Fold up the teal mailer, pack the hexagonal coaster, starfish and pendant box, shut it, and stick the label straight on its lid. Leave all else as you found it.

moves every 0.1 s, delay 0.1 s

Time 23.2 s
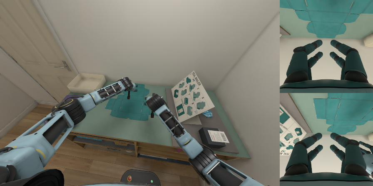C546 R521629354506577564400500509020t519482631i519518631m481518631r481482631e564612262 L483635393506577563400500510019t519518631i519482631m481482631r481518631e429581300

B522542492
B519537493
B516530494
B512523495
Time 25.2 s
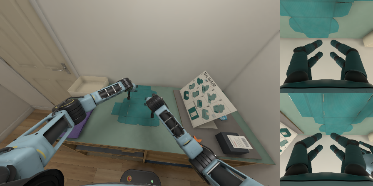C546 R521631354506577564400500509020t519482631i519518631m481518631r481482631e564612262 L483637393506577563400500510019t519518631i519482631m481482631r481518631e429582301

R501527498e500527501 L500526498e502527501
R500526498e499527501 L500525499e502527501
R500526499e499527502 L500525499e502527501
R500527499e499527502 L500527499e502528500
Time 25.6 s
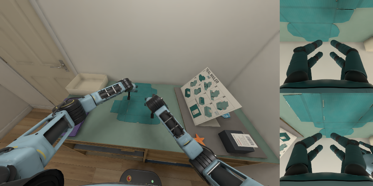C546 R521631354506577564400500509020t519482631i519518631m481518631r481482631e564612261 L483637393506577563400500510019t519518631i519482631m481482631r481518631e429582301

R500527499e500527501 L500527499e502528500
R500526499e500527501 L500526499e502527500
R500527499e500527501 L500527498e502527500
R501526499e499527501 L500526498e502527501
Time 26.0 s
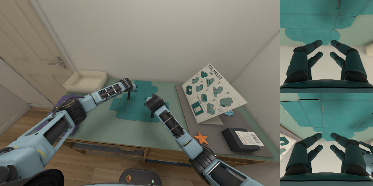C546 R521631354506577564400500509020t519482631i519518631m481518631r481482631e564613262 L483637393506577563400500510019t519518631i519482631m481482631r481518631e429583301

R501527499e500527501 L500527498e502527500
R501524499e499526501 L500524499e502526501
R500520499e499525503 L500520499e501524501
R500513499e499519503 L500513499e500518501
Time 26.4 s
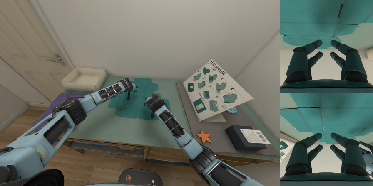C546 R521631354506577564400500509020t519482631i519518631m481518631r481482631e564612262 L482637393506577563400500510019t519518631i519482631m481482631r481518631e429582301

hold
hold
hold
hold
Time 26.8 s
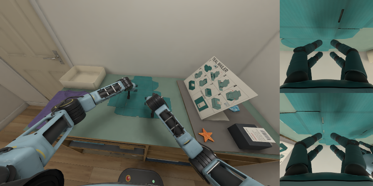C546 R521629354506577564400500509020t519482631i519518631m481518631r481482631e564612262 L482635393506577563400500510019t519518631i519482631m481482631r481518631e429581301

R501504522 L502500502
R501508547 L503500506501501500500
R502511567 L503500506
R503511573500501500500
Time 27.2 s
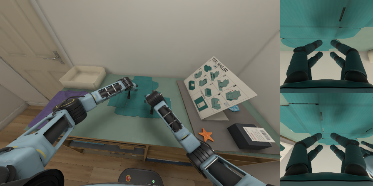C546 R521631363506577564400500509020t519482631i519518631m481518631r481482631e562610266 L483635394507577564401500510019t519518631i519482631m481482631r481518631e430581302

R502511573
R502509568
R501505547 L500499498
hold
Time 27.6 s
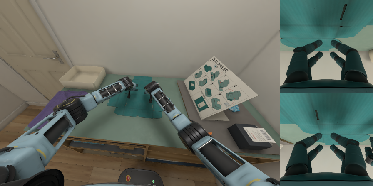C546 R522635387507577563401501511020t519482631i519518631m481518631r481482631e553596281 L483635395507577564401500510019t519518631i519482631m481482631r481518631e430581301

R501499506
hold
hold
hold
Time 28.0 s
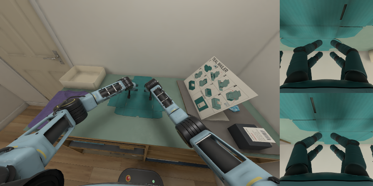C546 R522635391507577564401500510020t519482631i519518631m481518631r481482631e550590286 L483635395507576564401500510019t519518631i519482631m481482631r481518631e430581301

hold
Re508494505
Re513490508
Re516487510
Re514485510
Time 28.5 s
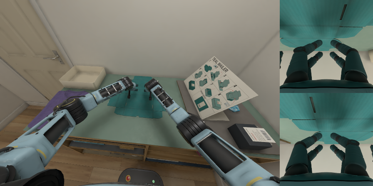C546 R522635391507577564401500510020t519482631i519518631m481518631r481482631e552589287 L483635395507577564401500510019t519518631i519482631m481482631r481518631e431581301

hold
Re505491505
hold
hold
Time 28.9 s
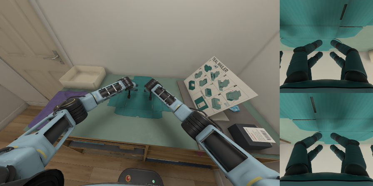C546 R522635391507577564401501510020t519482631i519518631m481518631r481482631e556586289 L483635395507577564401500510019t519518631i519482631m481482631r481518631e430581301

hold
hold
R500513498 L500513499
R499526498 L499526499
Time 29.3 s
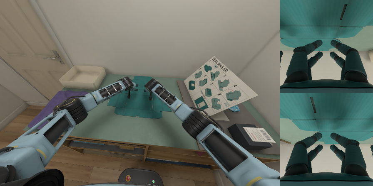C546 R522635391507577564401500510020t519482631i519518631m481518631r481482631e557585289 L483635395507577564401500510019t519518631i519482631m481482631r481518631e430581301

R498532497 L498532498
R499527496 L498528496
R498517492 L498517492
R499508486 L498508486
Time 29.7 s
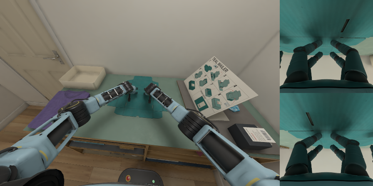C546 R521645391507577564401500510020t518482631i519518631m481518631r481482631e553586288 L483645394507577564401500511019t518518631i519482631m481482631r481518631e433584300

R499506474 L497505475
R499506463 L497505464
R498505456 L496504457i500499500
R498505452 L496504453
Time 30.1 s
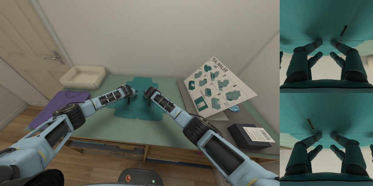C546 R520645383507576564401500510019t518482631i519517631m481518631r481482631e558592286 L482645387507576565401500510019t518517631i519483631m481482631r481518631e428586298

R497505452e528521478 L496504452t500501500
R497505452499500500500i500501500e526517479 L496504452
R497505452 L496504453i500499501
R497505452 L496503452e477502486
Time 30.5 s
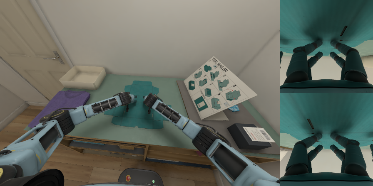C546 R519645368507576564401500511019t518483631i519518631m481518631r481482631e568599279 L481645372507576565401500510019t518518631i519483631m481482631r481518631e417589293

R497505452 L496503452t501501501i500498501
R497505452 L496504452
R497504451 L496504452
R497504451 L496504452
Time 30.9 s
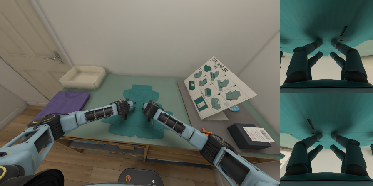C546 R518645353507576565401499511019t518483631i519518631m481518631r481482631e575604272 L480645357507576565401500510019t519518631i519483631m481482631r481518631e409590288

R497504452t501498501i500501501 L496504452
R497504452 L496504452
R497504452 L496504452t501502501i500498501
R497505452 L496504452
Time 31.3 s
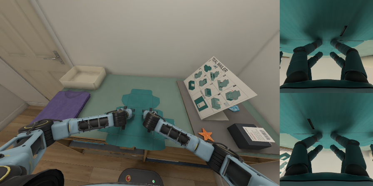C546 R517645337507576565401500511019t518483631i519518631m481518631r481482631e579607265 L478645341507576565401500511019t519517631i519482631m481482631r481518631e404591282

R497505452t501497501 L496504452
R497502454t501497500 L496502454i500497501
R498491467 L497490467e492497494
R500479482 L499478483
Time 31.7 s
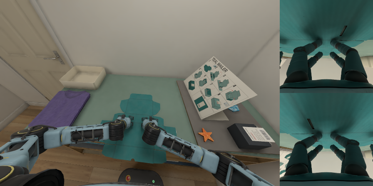C546 R516645322506576564401500510019t519482631i519518631m481518631r481482631e582610258 L477645326507576565401500511019t519517631i519482631m481482631r481518631e400592277

R500477495i500501500 L500477495t500502500i500499500
Rt499501500 L500485500t499500499i500501499
R500494499t499502500i500499500 L500494499t499499499i500502499
hold
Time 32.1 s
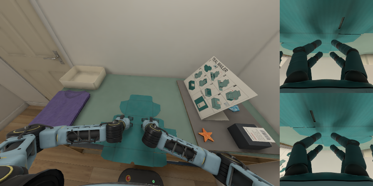C546 R516639320507577564401500510022t519480631i519519631m481518631r481482631e582610257 L477639324507577564401500511022t519519631i519481631m481482631r481518631e398590277

Ri500499500
hold
B497502500
B486506499
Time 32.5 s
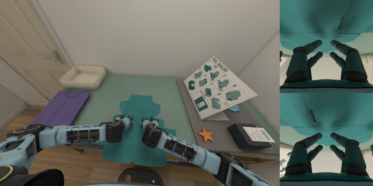C546 R516639320507577564401500510020t518482631i519518632m481518631r481482631e582610258 L477639324507577564401500510021t518518631i519482631m481482631r481518631e398590277

B472513498
B459519498
B451522498
B447523498
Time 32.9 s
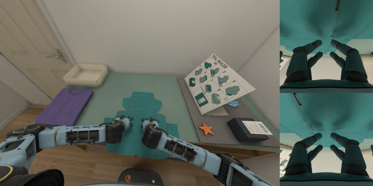C546 R515639318506577564401500510020t518482631i519518632m481518631r481482631e583610259 L476639322507577564401500510021t518518631i519482631m481482631r481518631e398590278

B450522497
B459519497
B472513498
B487506500
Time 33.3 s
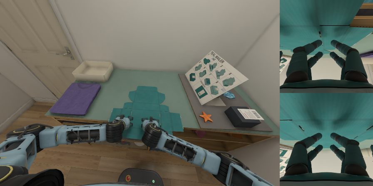C546 R516639321507576564401500511020t518482631i519518632m481518631r481482631e584610261 L477639325507576564401500511021t518518631i519482631m481482631r481518631e400590280

hold
hold
hold
hold
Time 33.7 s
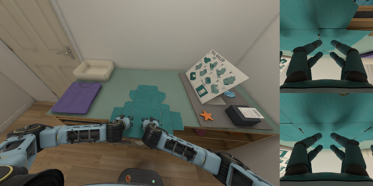C546 R516639320507577564401500511020t518482631i519518632m481518631r481482631e582610257 L477639324507577564401500510021t518518631i519482631m481482631r481518631e398590276

hold
hold
hold
hold
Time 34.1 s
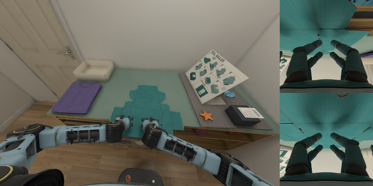C546 R516639320507577564401500511020t518482631i519518632m481518631r481482631e583610258 L477639324507576564401500510021t518518631i519482631m481482631r481518631e398590277

hold
hold
hold
R505503502490500501500t500492500i500508500m500508500r500492500 L499499518489502496500t500508500i500492500m500492500r500508500
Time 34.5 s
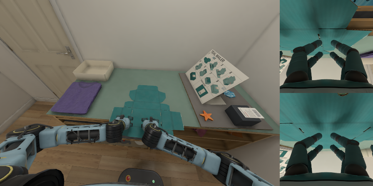C546 R516639320507577564401500511020t518482631i519518632m481518631r481482631e582610258 L477639324507577564401500510021t518518631i519482631m481482631r481518631e398590277

R509507505479500502500 L498498537478504492500
R512510508470500503500 L497496554469505488500i500493500
R512511508467499503500 L497494559466505485500m500496500r500504500
R512510508467499504500 L497493559466505484500
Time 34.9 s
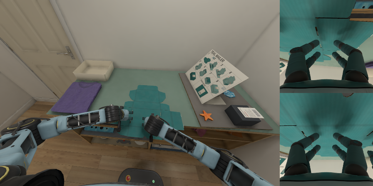C546 R518642321505589545401501511035t518474631i519525632m481525631r481475631e581609260 L476640335515589544401510513035t518526631i519475631m481475631r481525631e397586281

R512509507469499504500 L497492557468505484500
R510509505473499504500 L496492551472505484500
R508509504478499503500 L494492543477504485500
R506509502485500502500 L491494533484503485500
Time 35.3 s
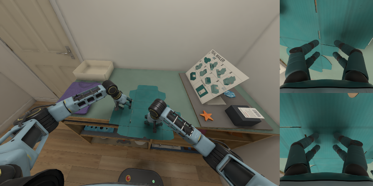C546 R522646322501599512400500509036t518474631i519526632m481526631r481474631e578607265 L475638352533594508406532511036t518526631i519474631m481474631r481526631e405582290

R504509501491500501500 L487495525490502487500
R502508499 L484497519495501488500
R501509499 L483497514499500489500
R501510498505500499500 L487496510506500491500
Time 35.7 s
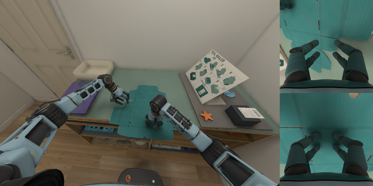C546 R523648323500600501400499509036t518474631i519526631m481526631r481474631e576606268 L471637361547588495412547508036t518526631i519474631m481474631r481526631e412581295

R501510497510500498500 L492495505513500494500
R501510496515500498500 L497497503517500496500
R501510496516500499500 L499502502516500497500
R502510497514500499500i500501500m500501500 L501514505513500498500
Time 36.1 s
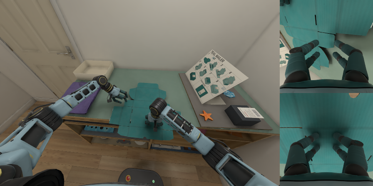C546 R523648324501599512400500509036t518474631i519526631m481525631r481474631e578607267 L468635364553584507416552515036t518526631i519474631m481474631r481526631e408582292

R502510498512500499500 L504523507509500499500
R502509499508500499500 L515519504
L527506500502499501500
R502509501499500500500m500501501 L533490496499499505500
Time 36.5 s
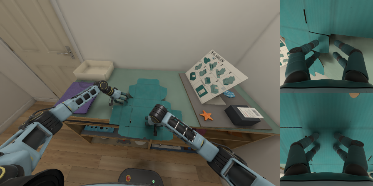C546 R523648323502597526400500509036t518474631i519526631m481526631r481474631e581608263 L471641366555582515417552520036t518526631i519474631m481474631r481526631e407586290

R502508501495500501500t500500501i500500501 L534481495497498509500e513489516
R502508502491500501500 L533479496494497515500
R501508503488500501500 L535481498492497519500t500499500
R501508503486500501500 L538489501490497523500t500498500
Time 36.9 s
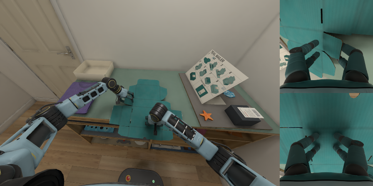C546 R523648323502598520400500509036t518474631i519526631m481526631r481474631e581608264 L481636364545588513411543516037t518527631i519474631m481474631r481526631e411583294

R502508503486500502500r500500501 L541498503490497525500
R502509502487500502500 L542508503491498526500
R502509501489500501500 L541515502493498524500r500498500
Rm500501501 L539521500496499521500
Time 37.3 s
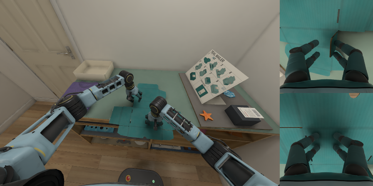C546 R523648324500600505400500509036t518474631i519526631m481526631r481474631e577607268 L493636365519598503402519510037t518527631i519474631m481474631r481527631e431578304

R501509500 L533522499498499516500
R501509499r500499501 L510508499499500505500
Rm500501501 L483491501499500493500t500498500
L462478503498500484500
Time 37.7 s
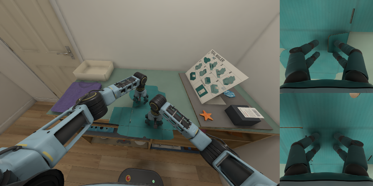C546 R522648324500600500400500509036t518475631i519527631m481527631r481475631e574606270 L501641365505600500401505509036t518526631i519474631m481474631r481526631e453574305

Rt501498501 L452474502498499479500t501500500r500500499
Rt501498501m500500501r500498501 L453475496499498479500t500501500e426507489
Rr500498501 L457479486499496480500r500501500
L462488473500493481500
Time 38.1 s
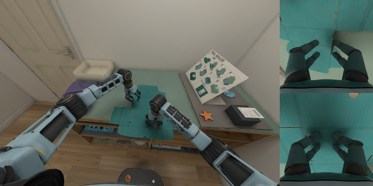C546 R523648324500600501400500509036t519474631i519526631m481526631r481474631e575606269 L488633364526597499404526508035t519525631i519474631m481474631r481525631e431577304

L465496460501490481500
L467505450502487480500
Rt500498500 L469511443502486479500
L470514439502485479500
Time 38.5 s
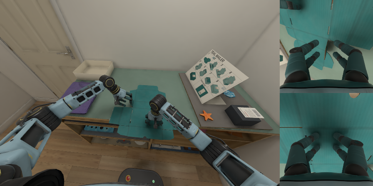C546 R523648324500600501400500509036t519474631i519526631m481525631r481474631e575606270 L477632352546589506411546497036t518526631i519474631m481474631r481526631e406582292

L471515437502485479500
L471515437502485480500
Rm500502500 L472516438502486479500
Rm500503500 L475518443502487480500
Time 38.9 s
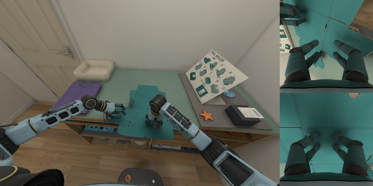C546 R523648324500600501400500509036t519473631i519525631m481525631r481473631e576606270 L467636332563575519426565485036t518526631i519474631m481474631r481526631e386579269

Rr500499500 L478522450501488483500
Rt500499500 L484531464501490488500
L490537476501492492500
L496530488
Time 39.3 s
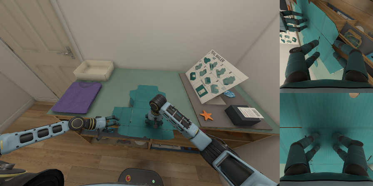C546 R523648324500600501400500509036t519474631i519526631m481526631r481474631e575606270 L461644316573562529442578478036t518526631i519474631m481474631r481526631e377568255

Ri500501501m500503501 L499517494
Rt500500501r500500501
hold
hold
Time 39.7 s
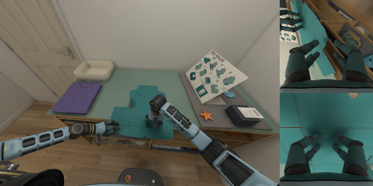C546 R523648324500600501400500509036t519474631i519526631m481526631r481474631e575606270 L460650314574560532445580477036t518526631i519474631m481474631r481526631e377572252

hold
hold
L501500501
L502500502
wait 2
Ri500501500
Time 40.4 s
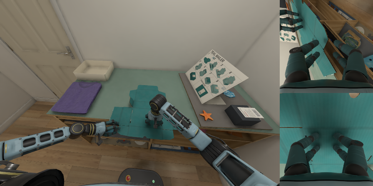C546 R523648324500600501400500509036t519474631i519526631m481526631r481474631e575606270 L460650315573560531445580477036t518526631i519474631m481474631r481526631e377572253

Rr500499501
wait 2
L516499506e504505511
Ri500501501 L529497511502501502500e508510519
Rm500503501 L537491512506502505500
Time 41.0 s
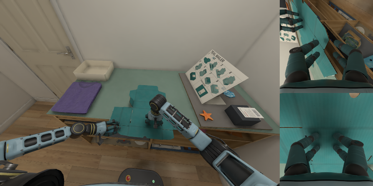C546 R523648324501600501400500509036t519474631i519526631m481526631r481474631e575606270 L462650315573560531445580477036t518526631i519474631m481474631r481526631e378572253

L535484509511504509500
Rt500499500 L530476502517507514500
L525472499521510520500r500499500
L525472497522513526500
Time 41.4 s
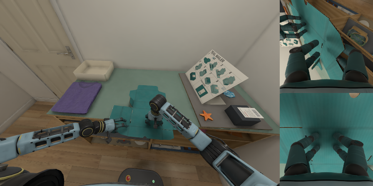C546 R523648324500600500400500509036t519474631i519526631m481526631r481474631e575606270 L473645317569564535435575491036t518526631i519474631m481474631r481529632e380575259

L528475497520515530500r500496499
Ri500502501 L532481496516517533500r500494499
L535488495512518536500i500502500m500502500r500495499e538538538
L537495495507519538500t500494499i500508498m500508498r500490498
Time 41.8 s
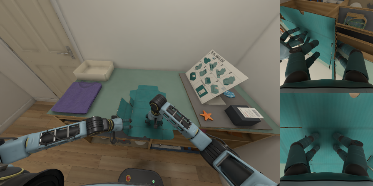C546 R523648324500600501400500509036t519474631i519526631m481526631r481474631e576606270 L482638316551576539414549517038t518528631i519474631m481474631r481531632e384582261

L534499495504518535500t500490497i500514496m500514496r500485496
L516499497501508516500t500490497i500514496m500514496r500483496
L494498500499497493500t500494499i500506499m500506499r500490498
Ri500502501 L476499501496489476500
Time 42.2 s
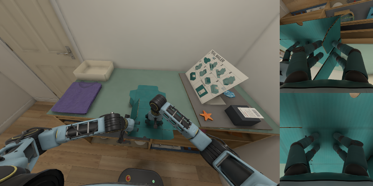C546 R523648324500600501400500509036t519474631i519526631m481526631r481474631e575606269 L489638315532587537407520533017t518520629i519486628m481486628r481521629e399593275

Rm500503501 L468500501494487470500i500498502r500500501
L471501497489490475500m500498502r500502502
L479500493485495483500t500500501i500498501r500501501
L494498489484501496500i500498501m500498501
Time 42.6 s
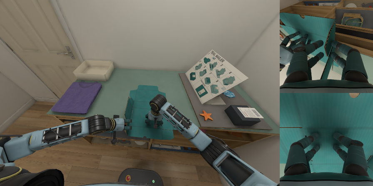C546 R523648324500600501400500509036t519474631i519526631m481526631r481474631e576606270 L480637314553578534415550516018t518519630i519485630m481485630r481521631e384581263

L508496486485506508500
L523496486490509520500
Rr500499500 L534498488494511528500
Rt500499501 L540503492497511533500t500508500i500490501m500490501r500506501
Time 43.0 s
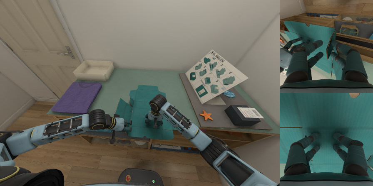C546 R523648324500600501400500509036t519474631i519526631m481526631r481474631e576606270 L483637310545587520411543515019t518519631i519483630m481484630r481520630e386582267

L541509494498511534500t500509500
L540515495496511532500t500509500
L534517496495510526500t500505500i500496500
L511504499498503508500t500501500r500501500
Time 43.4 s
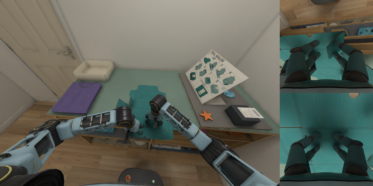C546 R523648324500600501400500509036t519474631i519526631m481526631r481474631e575606270 L494641308514598513404510526037t518528631i519475631m481475631r481526631e410595284

L484488501503496489500t500498500
Ri500502500 L463478503504490476500t500497500
L456476504502489474500
L460476504496490484500
